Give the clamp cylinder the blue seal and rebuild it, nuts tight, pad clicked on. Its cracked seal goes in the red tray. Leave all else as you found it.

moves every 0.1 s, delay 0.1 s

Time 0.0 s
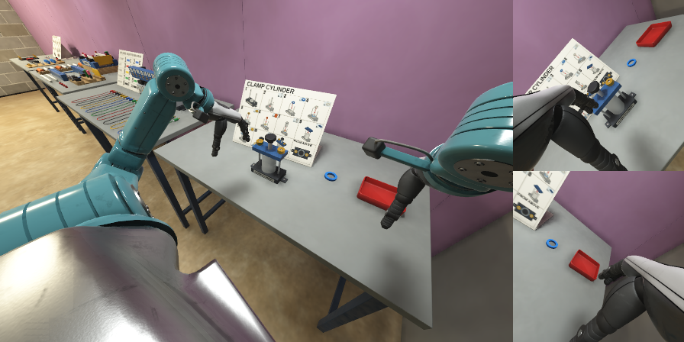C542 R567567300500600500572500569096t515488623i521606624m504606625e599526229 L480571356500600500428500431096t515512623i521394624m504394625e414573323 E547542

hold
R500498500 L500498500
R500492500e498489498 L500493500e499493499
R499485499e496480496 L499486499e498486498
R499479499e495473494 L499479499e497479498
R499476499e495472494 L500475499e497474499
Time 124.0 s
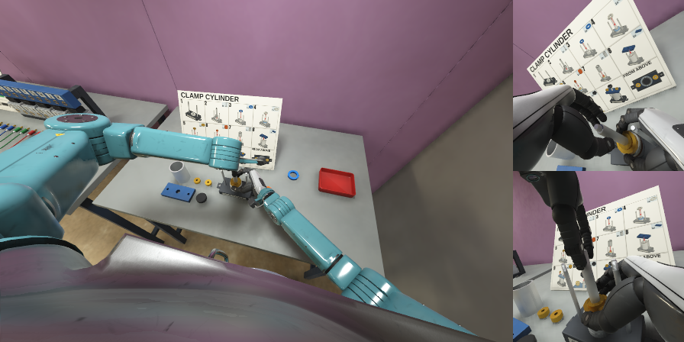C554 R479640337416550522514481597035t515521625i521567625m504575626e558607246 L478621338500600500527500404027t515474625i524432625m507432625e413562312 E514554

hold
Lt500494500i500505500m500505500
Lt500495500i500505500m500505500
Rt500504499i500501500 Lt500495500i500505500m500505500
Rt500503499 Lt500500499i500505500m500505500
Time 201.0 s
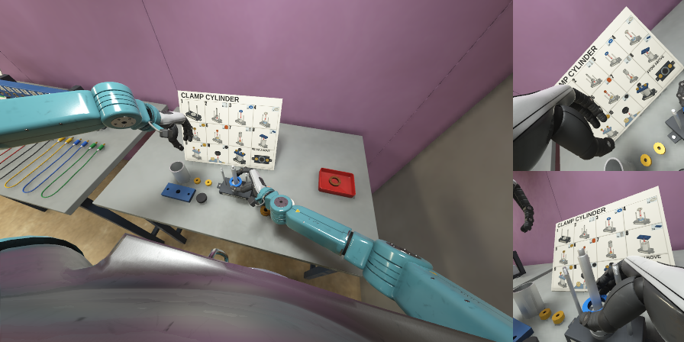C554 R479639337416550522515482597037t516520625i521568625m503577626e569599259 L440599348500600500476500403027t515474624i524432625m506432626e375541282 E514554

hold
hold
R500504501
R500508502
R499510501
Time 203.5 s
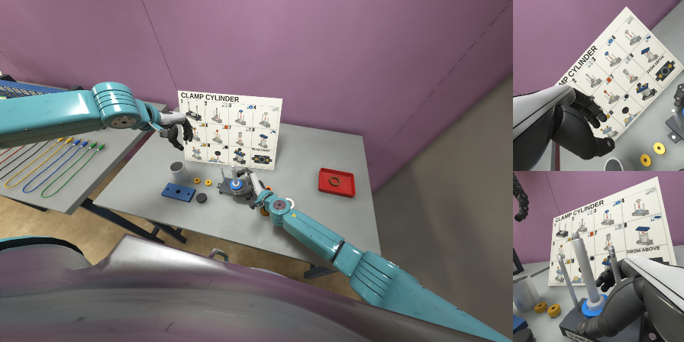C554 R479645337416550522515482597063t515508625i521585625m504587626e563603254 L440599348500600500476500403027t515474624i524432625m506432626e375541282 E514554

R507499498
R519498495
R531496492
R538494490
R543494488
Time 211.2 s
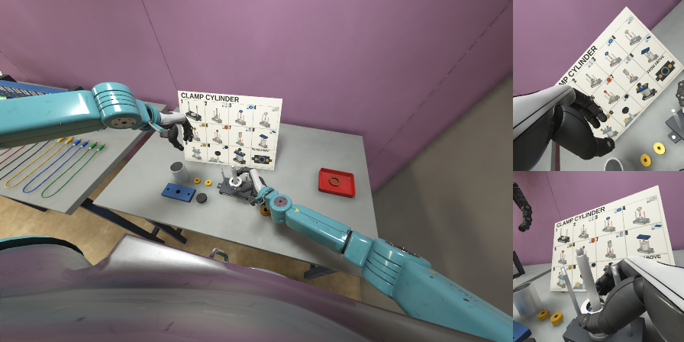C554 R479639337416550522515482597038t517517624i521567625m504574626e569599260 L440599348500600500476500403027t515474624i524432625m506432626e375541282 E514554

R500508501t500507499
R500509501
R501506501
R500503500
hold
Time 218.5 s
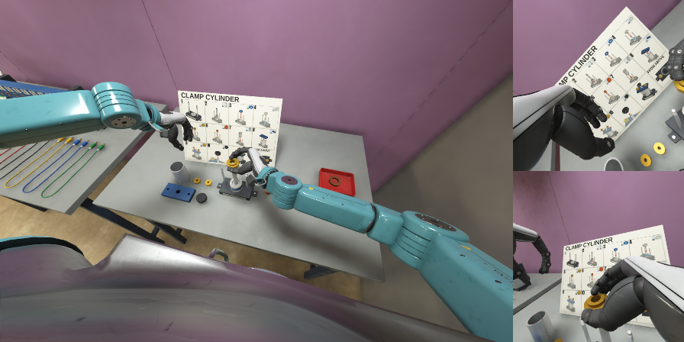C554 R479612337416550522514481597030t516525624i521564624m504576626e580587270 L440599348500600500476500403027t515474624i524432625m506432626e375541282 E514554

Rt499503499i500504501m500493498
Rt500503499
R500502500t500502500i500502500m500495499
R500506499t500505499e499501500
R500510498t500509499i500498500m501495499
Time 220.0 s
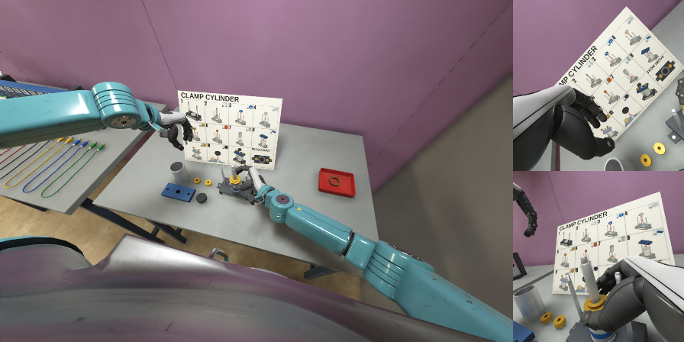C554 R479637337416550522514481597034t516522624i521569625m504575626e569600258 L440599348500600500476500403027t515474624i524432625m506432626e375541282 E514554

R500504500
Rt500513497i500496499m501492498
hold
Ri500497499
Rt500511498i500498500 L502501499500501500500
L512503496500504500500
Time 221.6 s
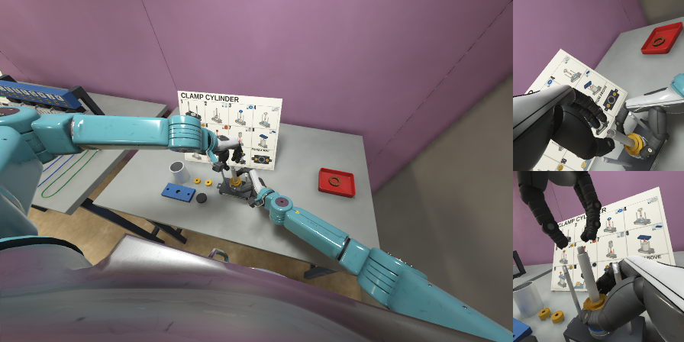C554 R479639337416550522514481597034t517523624i521569625m504575626e566602255 L478614338499600500443500418027t515474624i524432625m506432626e393552303 E514554

Rt500511498i500496499m500492498 L500520500500513500500
Rt500512498 L500512500500523500500e499489502
Ri500497500m501491498 L500504499499533500500e500472507
L499499500500537500500e507464512
Rt500510498i500499500m501492498 L499499501500534499500
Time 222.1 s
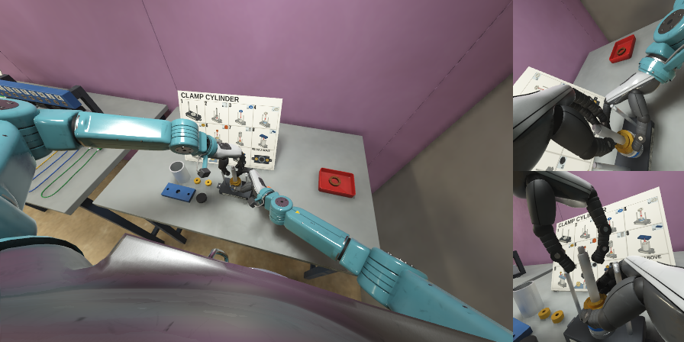C554 R479639337416550522514480597032t517524624i521567624m504575626e567602256 L478621337499600500415499448027t515474624i524432625m506432626e394549303 E514554

Rt499507498i500501500m500493498 L499499502500530499500
Rt499505499i500502500m500494498 L499499502500529500500e509495507
Rt499504499i500502500 L500499501500532501500
Rt499505499i500501500 L501499500500538500500
Rt499509498i500498499m500493498 L501500499499543500500
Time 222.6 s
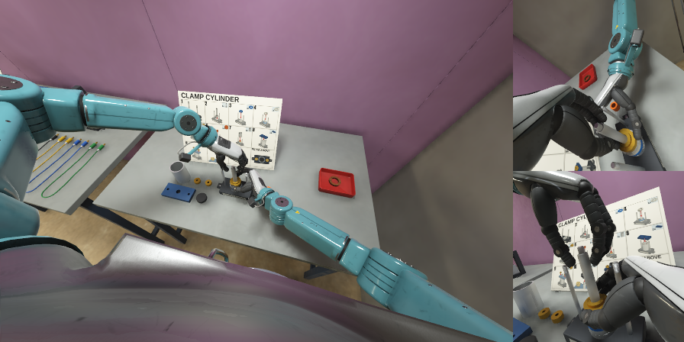C554 R479640337416550522514481597033t517523624i521569625m504575626e567602256 L478621338499600500400499503027t515474624i524432625m506432626e398542308 E514554

R500500500t500512497i500495499m500492498 L501500500499549499500e531513516
Rt500514497i500494499m500491498 L501500500500554500500
Rt500515497m501490498 L501500500500556500500
Rt500514497i499498500 L500500500500557500500e550503517
Rt500512498i499499500m501491498 L500500500500557501500
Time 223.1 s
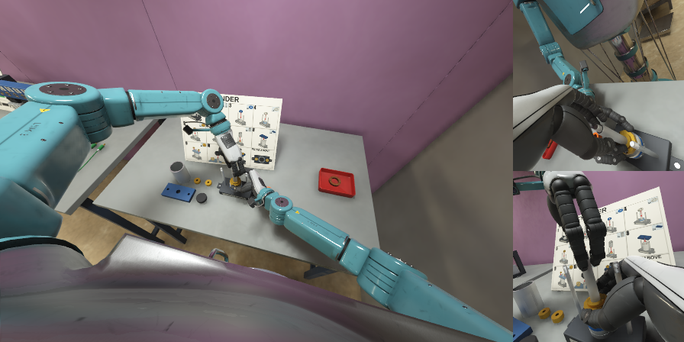C554 R479640337416550522514480597030t517524624i521565624m504575626e567602256 L478621338501600500443501582027t515474624i524432625m506432626e415549316 E514554

Rt499509498i500501500m500492498 L500500501501557501500
Rt499507499i500502501m500493498 L500501500501558501500e544496507
Rt499505499i500504501 L499501500501558501500
Rt499503500m500494499 L499500501501557501500
Rt499503499i500503500 L499500501501556501500e521490501
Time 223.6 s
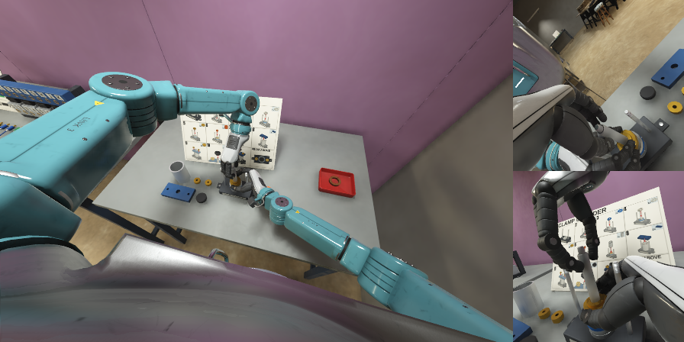C554 R479639337416550522514481597033t517523625i521568625m504575626e567602256 L478621337501600499542500591027t515474624i524432625m506432626e438548321 E514554

Rt499503499i500501500m500495499 L500499501501541501500
L500499501501519501500
Rt499506499i500498500
Rt499510498i500496499m501493498
Rt500514497i500494499m501492498
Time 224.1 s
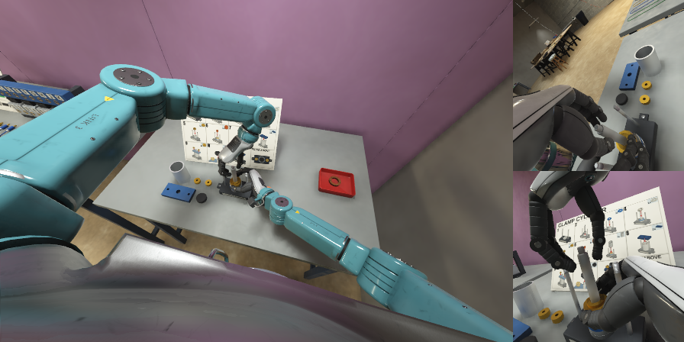C554 R479640337416550522514481597034t517523624i521569625m504575626e567602256 L478621338500600500579500561027t515474624i524432625m506432626e444545321 E514554

Rt499512498i500496499 Lt500496500i500503500m500505500
Rt499511498i500498500 Lt500495500i500504500m500506500
Rt499509498i499500500m500493498 Lt500495500i500504500m500506500
Rt499507498i500501500 Lt500496500i500504500m500506499
Rt499505499i500502500m500494498 Lt500496500i500504500m500506500
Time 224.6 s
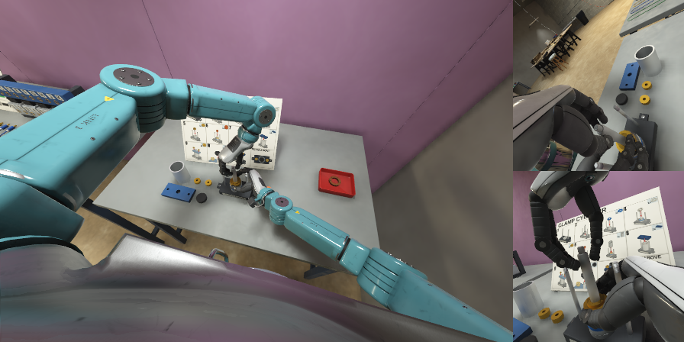C554 R479639337416550522514481597032t517524624i521567625m504575626e567602256 L478621338500600500579500561017t515469624i524436625m506439626e444545321 E514554

Rt499504499 Lt500496500i500504500m500505500
Rt499507499i499500500 Lt499500500i500505500m500500499
Rt499511498i500497499m500492498 Lt500501500i500505500m500499499
Rt500513497i500495499 Li500505500
Lt500497499i500501500m500501500
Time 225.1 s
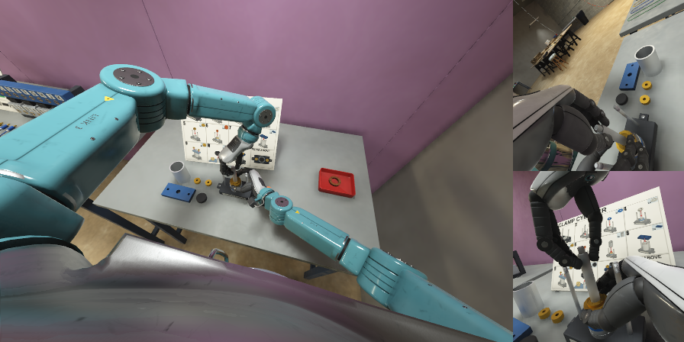C554 R479639337416550522514481597032t517524624i521567624m504575626e567602256 L478621338500600500579500561011t515468625i524443626m506441625e444545321 E514554

Rt500511498i500498500 Lt501492498i499502499m500503499
Rt499510498 Lt501490497i499503498m500504498
Rt499509498i500501500
Rt499507498m501493498 L500498500500499500500t501491497i499504498m499504498
Rt499506499i500502500 L500496500500496500500t501490497i499505498
Rt499507499 L500496501500489500500m500505498
Rt500511498i499499500m500492498 L500498500500480500500t501488497i498506498m500505498
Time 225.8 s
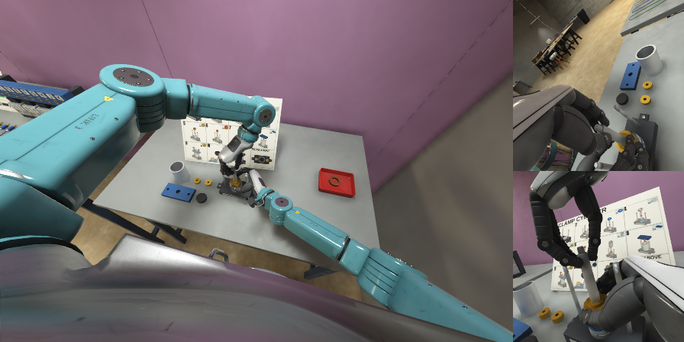C554 R479639337416550522514481597032t517523624i521567624m504575626e567602255 L478620338500600500577500563008t515466624i524443625m506442624e444545321 E514554

Rt500513497i499496499m500491498 L500498500500465500500t501487496i498507498m500506498
L500498500500454500500t502486495e483504499
Rt500512498i500498500 L500499500500449500500m500507497
Rt500511498 L500499500500449500500
L500499499500448500500t503487496m499508496e463501496
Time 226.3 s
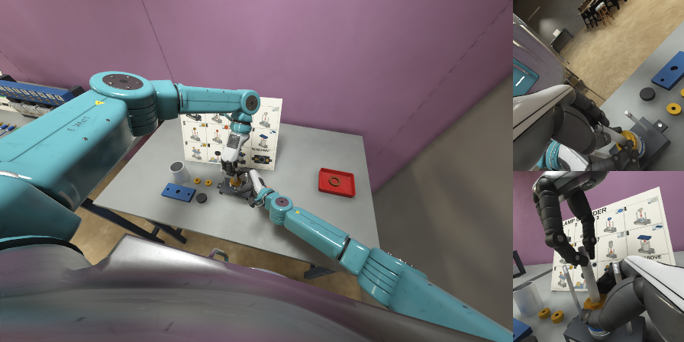C554 R479639337416550522514480597032t517524624i521566624m504575626e567602255 L479620338500600500523500597007t514465624i524444625m506442625e437548321 E514554

Rt499509498i500499500m500492498 L500499500500448500500
Rt499507498i500501500m500493498 L500499500500448499500
Rt499506499i500502500 L500499500500449499500e453496486
Rt499505499m501494498 L500499500500449500500
Rt499508499i500499500m501493498 L500499500500449500500
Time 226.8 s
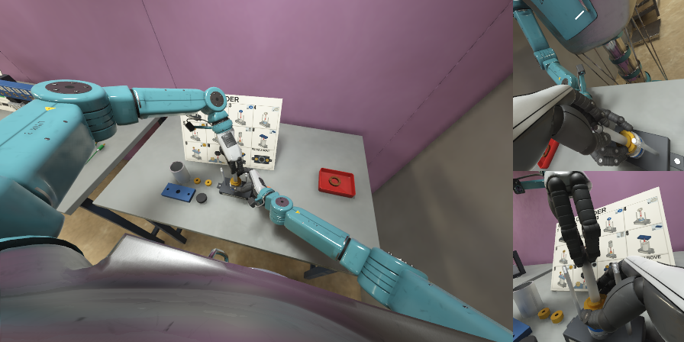C554 R479639337416550522514481597033t517523624i521568625m503575626e567602256 L479620338500600500434500575007t514465624i524444625m506442625e415548316 E514554

Rt499511498i500496499m501492498 L499499500501449499500e461488481
Rt500514497i500494499m501491498 L499499500501452499500
Rt499512497i500496499 L500499500500460499500e483479491
Rt499511498i500499500 L501499500500468500500
Rt499509498i499501500m500491498 L500499500500472500500e495486497
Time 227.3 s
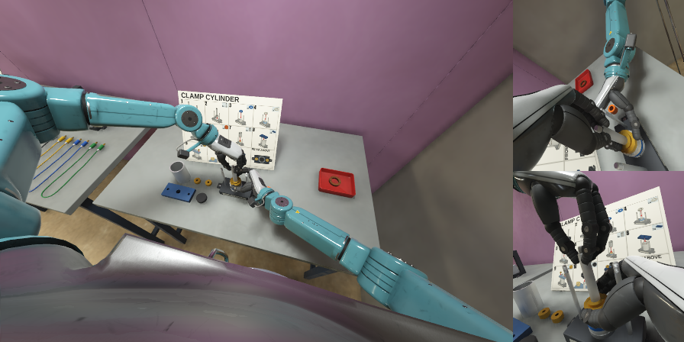C554 R479640337416550522514481597031t517525624i521565624m504576626e567602256 L478620338499600500400499499007t514465624i524444625m506442625e399541308 E514554

Rt499506499i500502501m500492498 L500499499500473499500e492501494
Rt499505499i500502500m500493498 L500499499500471499500e489516491
Rt499504499i500502500 L501499500500469500500e489525490
Rt499504499i500502500 L500499501500468500500
Rt500506499i500501500 L500499501500461500500
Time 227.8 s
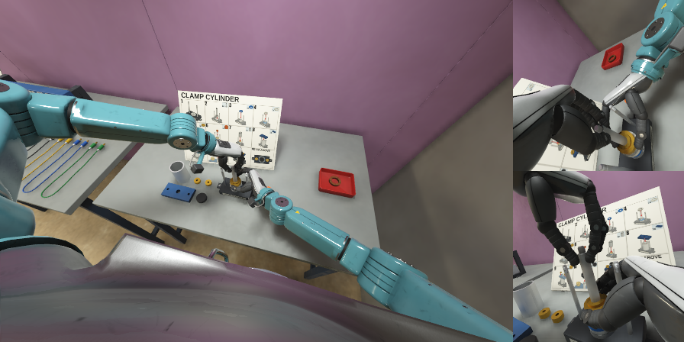C554 R479639337416550522514481597033t516523624i521568625m504575626e567602256 L479620337499600500414499449007t514465624i524444625m506442625e395543305 E514554

Rt500510498i500497499m501492498 L500499501501453500500
Rt500513497i500494499m501491498 L501499501501448500500
Rt500514497 L501499501501447500500t504486496e531520516
Rt500513497m500490497 L501499501501448500500
Rt500511498i499500500m500491498 L500499500500450501500
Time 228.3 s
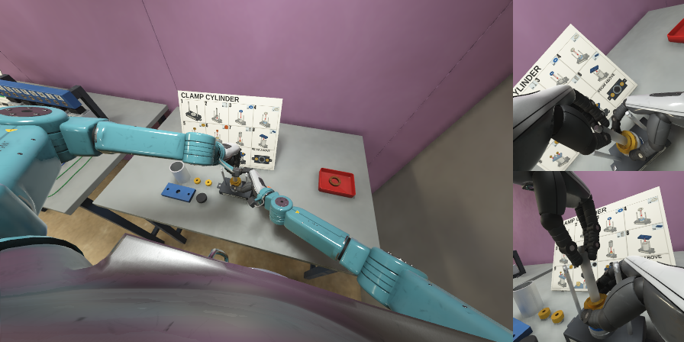C554 R479640337416550522514481597031t517524624i521565624m504576626e567602256 L479620338500600499480499402007t514465624i524444625m506442625e402555308 E514554

Rt500508498i499501500 L500499499500467501500
Rt500507499i500502500m500492498 L500499499500487501500
Rt500506499
Ri500502501m501493498
hold
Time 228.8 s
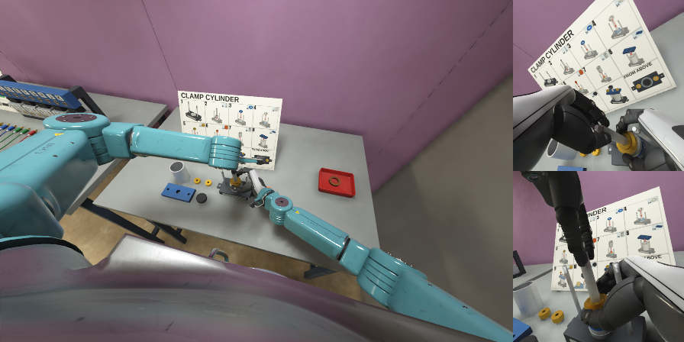C554 R479640337416550522514481597032t517524624i521566624m503576626e567602255 L478620338500600500527500404007t514465624i524444625m506442625e413561312 E514554

Rm501492498 Lt502493498i499504498m500504498
Ri500499500m500493498 L500499500500502500500t500499500i500501500m500501500
Rt499505499 L500500500500507500500t500501500i500499500m500499500
Ri500500499 L500500500500513500500t500501500i500498500m500498500e491491499
Rt499504499i500501500 L500501500500524500500t500502500i500498500m500498500
Rm501494499 L499501500500540500500i500497500m500497500
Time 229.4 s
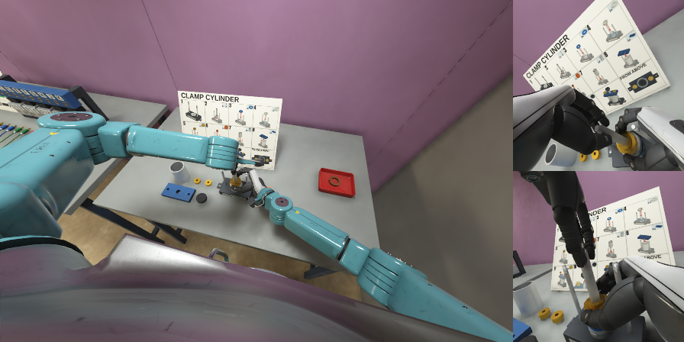C554 R479640337416550522514481597033t517523624i521567625m504575626e567602256 L479620338500600500517500402011t514467625i524442625m506441625e411559311 E514554

Rt500508499i500498500m501493499 L499501500500552500500t500505499i500493500m500495500
R500499500t500512498i500496499m500492498 L499501499500557500500t501505499e466477483
Rm500492498 L500501499499554500500m501497500
Rt500510498i500499500 L500501500499545499500t501501500m501498500e490475497
Rt500507498i500502500m501493498 L500501501500537499500
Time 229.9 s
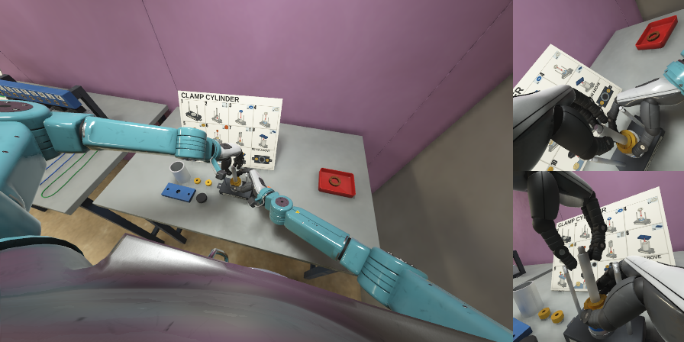C554 R479639337416550522514481597031t516524624i521566624m503575626e567602256 L479621338498600500436499423022t515473624i524435625m506435625e395549305 E514554

Rt500505499i500503501 L499500501500534499500
Rt500504500i500503501m501494499 L499500500499532499500
Rt500506499i500501500 L499500501500529500500
Rt500507499i500499500 L500500501500528500500e508497506
Rt500506499 L500500500500530500500
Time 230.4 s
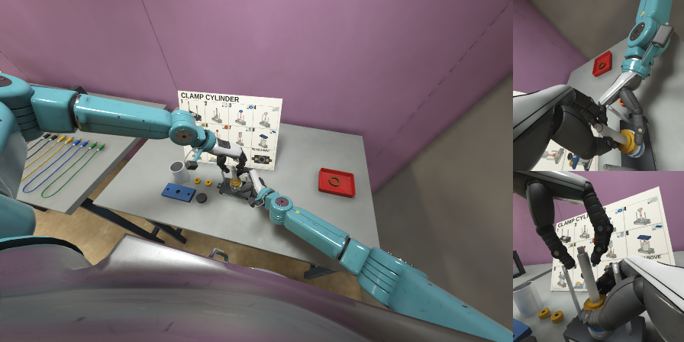C554 R479639337416550522514481597034t516522625i521569625m504575626e567602256 L478621338499600500403499474023t515473624i524435625m507434625e397540307 E514554

Rt500504499i500501500 L501501500500537500500
Rm500495499 L501501499499543500500
Rt500503499 L501500499499548500500e530513516
Rt500505499 L501500499500553500500
Rt500509498i500498499m500494498 L501500500500556500500
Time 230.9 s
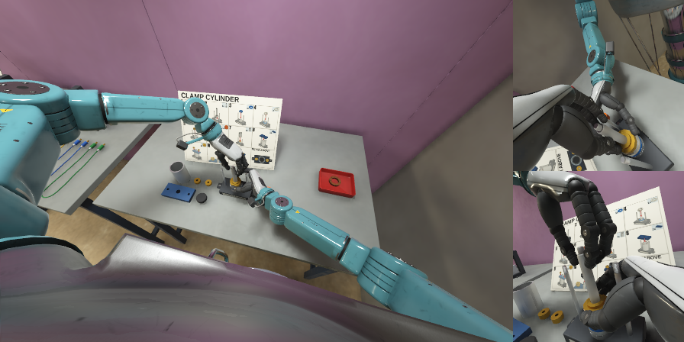C554 R479639337416550522514481597034t516522624i521569625m504575626e567602256 L478621338499600500409500542023t515473624i524435625m507434625e406546312 E514554

Rt501512498i500495499m501493498 L500500500500557500500e552504518
Rt501513498 L500500500500557500500
Rt501514498i500496500m501492498 L500500500501557501500
Rt500511498i500499500 L500501500501557501500e545497507
Rt500508498i500501500m500492498 L499500501501558501500
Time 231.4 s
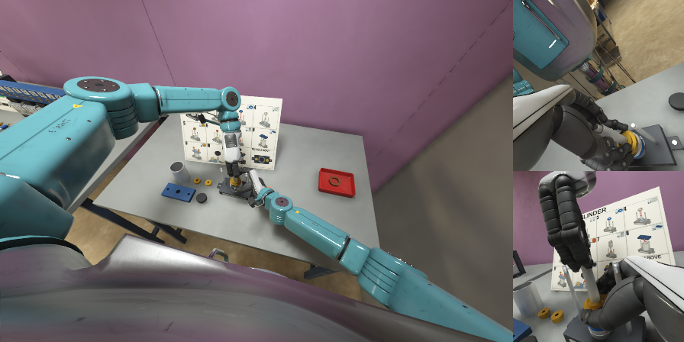C554 R479639337416550522514481597031t517524625i521565624m504575626e567602256 L479621338501600499489501599023t515473624i524435625m507434625e430549320 E514554

Rt500506498i500502500m500493498 L499500501502558501500
Rt500505499i500503501 L499500501502557501500e522490502
Rt500504500m501494499 L499500501501543501500
L500500501501520501500
Rt500504499i500501500 L500500501501505501500
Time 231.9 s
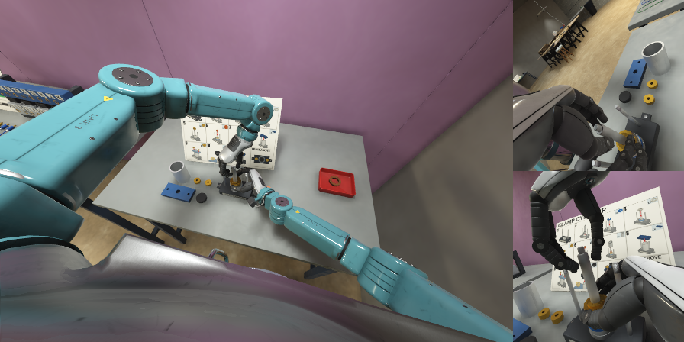C554 R479639337416550522514481597033t517523625i521568625m504575626e567602256 L479621338501600499576500565023t515473624i524435625m507434625e444545321 E514554

Rt500503499m500495499
Ri500501500
Ri500501500m500496499 Lt500497500i500503500m500503500
Rt500505500 Lt500496500i500505500m500505500
Rt500507499i500499500m501495499 Lt500496500i500505500
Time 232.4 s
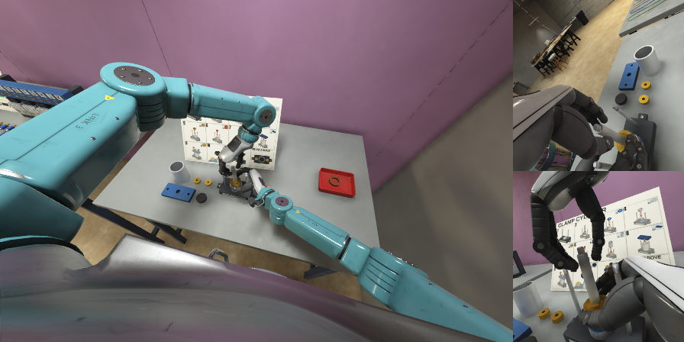C554 R479639337416550522514481597035t517522625i521569625m504575626e567602256 L479621338500600500579500561020t515471624i524436625m507436625e444545321 E514554

Rt500508498i500498499m501495498 Lt500497500i500505500m500505500
Rt500506499 Lt500497500i500505500m500505500
Rt500504499i499500500 Lt500497500i500505500m500505500
Rt500506499i499500500m500494498 Lt500497500i500506500m500499500
Rt500511498i500497500m500492498 Lt499500500i500501500m500501500
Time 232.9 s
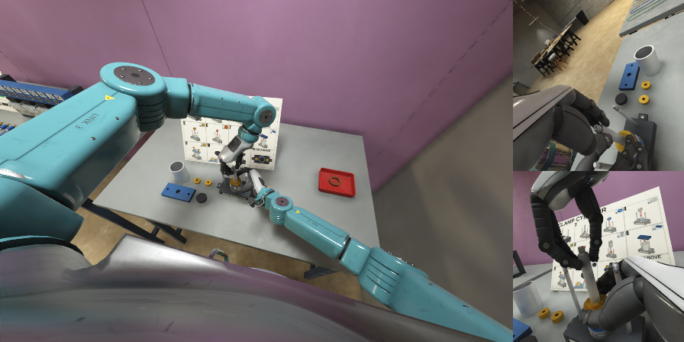C554 R479639337416550522514481597033t517523624i521568625m504575626e567602256 L479621338500600500579500561010t516467624i524443626m507441626e444545321 E514554

Lt500494498i499503498m499504498
Lt501490497i498504498m499507497
Rt500509498i500499500
Rt500507498i500502500m501493498 L500497499500499500500t501490497i499505498m500506498
Rt500505499i500503500m501494499 L500495499500496500500
Rt500504500 L499496500500490500500
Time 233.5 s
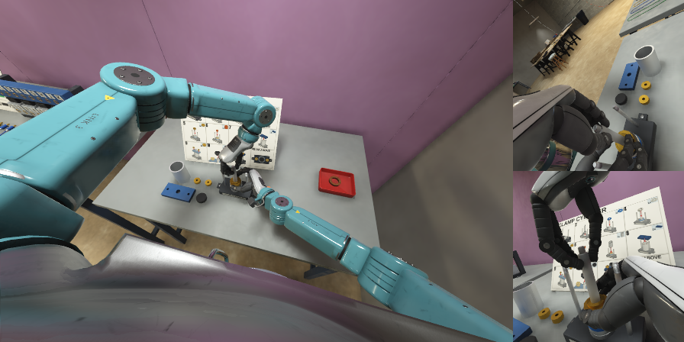C554 R479639337416550522514481597032t517523624i521566625m504575626e567602256 L479621338500600500579500562008t515466624i524444625m506442625e444545321 E514554

Rt500506499i500501500 L500497500500481500500t501488496i499505498m500507497
Rt500510498i500498500m500493498 L500498500500467500500t501487496i498506498e490503499
L500498500500455499500t502486495m499509496
Rt499508498 L500498500500450499500
Rt499507499i500499500 L500499500500448500500e469503497
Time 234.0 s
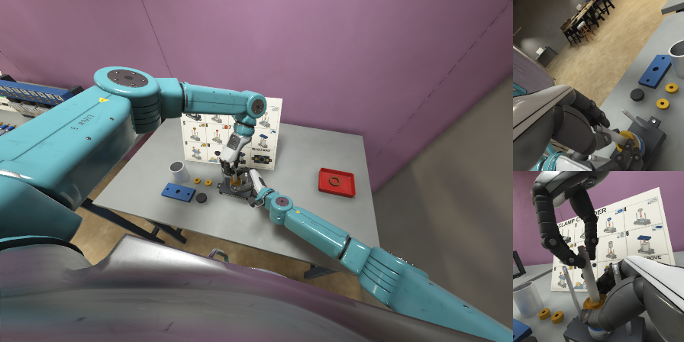C554 R479639337416550522514481597032t517523624i521567625m504575626e567601256 L478620338500600500542500591007t514466624i524445625m507442626e440547321 E514554

L500498500500448500500
L500498500500448499500e458498493
Rt499507499 L500498499500449499500
Rt499506499i500501500m500494499 L499498499500449499500
Rt499505499 L500499500500448499500e454494484
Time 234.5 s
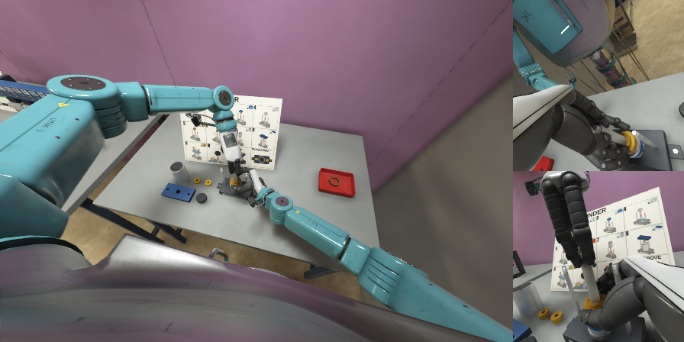C554 R479639337416550522514481597032t517523625i521567625m504575626e567602256 L478620338499600500451499587007t515465624i523445625m506442626e421548318 E514554

Rt499504499 L500498500500448500500
L500498500500449500500
L500498500501452499500e470484484
Rt499506499i500499500 L500498500501460499500
Rt499508499i500498500m501493498 L501498499501469499500e492476496
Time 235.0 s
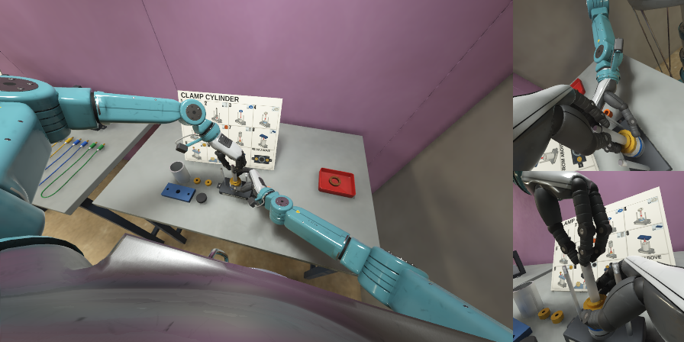C554 R479639337416550522514481597033t517523624i521568625m504575626e567601256 L478620338499600499401499513007t515465624i523445625m506442626e401543309 E514554

L501499499501474500500e496480498
Rt499507499 L500498499500475500500e494492496
Rt499505499i500501500 L500498498500473500500e489510492
Rt499504499i500502500m500494498 L501499499500472500500e487522490
R500500500t499503499 L501498501500470499500
